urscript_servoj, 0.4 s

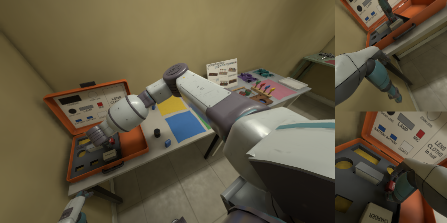R joints 94 17 -114 99 -143 73 -71, 662 77 858, 1 0 -100, 99 -14 1, 44, tips 21 26 153, 29 90 155, 6 90 154. L joints -17 13 6 137 16 -69 -1, 368 258 803, 0 1 -100, -99 12 0, 119, tips 21 14 152, 30 -130 154, 6 -130 154. Torso joints 542. Base. Head -32 45. Camera 132 -43 1523, 60 -38 -71, -53 -85 0
servoj([1.6446, 0.3046, -1.9892, 1.7345, -2.4907, 1.2812, -1.2439]) # right
rq_move(161) # right
set_thumb([0.021, 0.026, 0.153]) # right
set_index([0.029, 0.090, 0.155]) # right
set_middle([0.006, 0.090, 0.154]) # right
servoj([-0.3021, 0.2298, 0.1075, 2.3826, 0.2717, -1.2085, -0.0229]) # left
rq_move(0) # left
set_thumb([0.021, 0.014, 0.152]) # left
set_index([0.030, -0.130, 0.154]) # left
set_middle([0.006, -0.130, 0.154]) # left
set_torso([0.542])
set_base([0.000, 0.000, 0.0000])
set_head([-0.5597, 0.7861])

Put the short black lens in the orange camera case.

servoj([1.6941, 0.3268, -1.9636, 1.7885, -2.4444, 1.3138, -1.2614]) # right
rq_move(149) # right
set_thumb([0.021, 0.023, 0.153]) # right
set_index([0.029, 0.093, 0.155]) # right
set_middle([0.006, 0.092, 0.154]) # right
